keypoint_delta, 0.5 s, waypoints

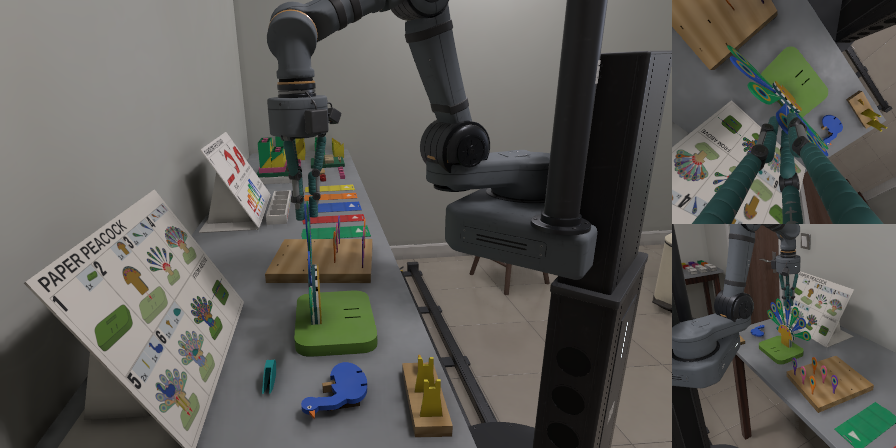R -67 239 790, 0 100 0, 100 0 5, 16. Base. Camera 476, -1 32 95, 100 4 0

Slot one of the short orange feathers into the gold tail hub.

R501468506494499501506499501 B500500500
